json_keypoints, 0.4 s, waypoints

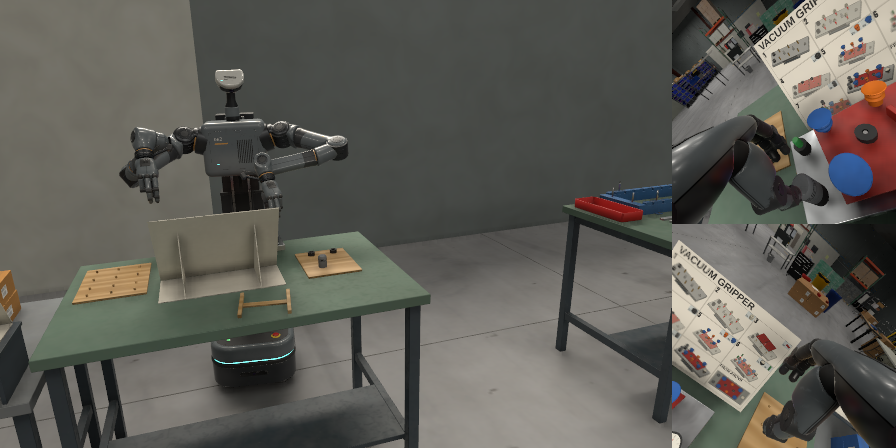R 651 -254 302, 1 1 -100, 99 17 1, 61, tips 17 8 124, 27 85 125, 6 85 125, -13 40 67. L 474 146 157, 0 0 -100, -94 -35 -1, 44, tips 16 -16 123, 26 -77 124, 6 -77 124, -13 -42 61. Base. Camera 2417 166 692, -95 12 -29, 13 99 -4
{"right": {"points": [650.2, -254.2, 421.8, 611.2, -260.2, 301.5, 690.7, -246.9, 302.0], "thumb": [16.6, 8.3, 123.7], "index": [27.1, 85.4, 124.7], "middle": [5.6, 85.3, 124.6], "ring": [-13.1, 40.2, 66.6]}, "left": {"points": [473.6, 145.3, 276.5, 444.0, 134.6, 156.3, 504.3, 156.9, 156.7], "thumb": [16.1, -16.5, 123.5], "index": [26.3, -77.2, 124.3], "middle": [5.6, -77.5, 124.3], "ring": [-13.4, -41.8, 61.1]}, "base": [0.0, 0.0, 0.000]}

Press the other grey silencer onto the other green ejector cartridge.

{"right": {"points": [650.6, -253.8, 421.5, 611.7, -259.9, 301.2, 691.0, -246.4, 301.8], "thumb": [16.6, 7.7, 123.8], "index": [27.0, 86.0, 124.6], "middle": [5.6, 85.7, 124.6], "ring": [-13.3, 40.2, 66.1]}, "left": {"points": [598.4, 238.0, 246.4, 568.7, 226.7, 126.2, 629.9, 249.3, 126.6], "thumb": [17.1, -15.5, 123.5], "index": [26.5, -77.5, 124.3], "middle": [5.6, -77.8, 124.3], "ring": [-13.4, -40.8, 65.6]}}
